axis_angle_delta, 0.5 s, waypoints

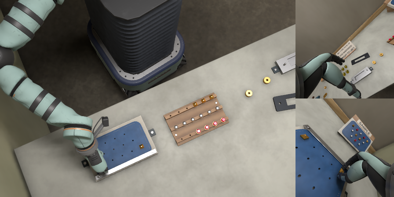R 541 -444 34, -1 0 -100, 99 -16 0, 4, tips 13 28 104, 14 52 106, 6 37 53. L 494 264 295, 0 0 -100, -100 0 0, 81, tips 13 10 103, 18 -89 104, 3 -90 105. Base. Camera 702 -375 1265, -21 13 -97, 54 84 0

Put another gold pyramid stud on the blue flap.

right position: 0.0 0.0 0.0; gripper: 1.0; thumb: 0.0 -0.4 0.0; index: 0.0 0.3 0.0; middle: 0.0 0.0 0.5
left position: 0.0 0.0 0.0; rotation: -1.00 -0.08 0.01 0.1
base: 0.0 0.0 0.0
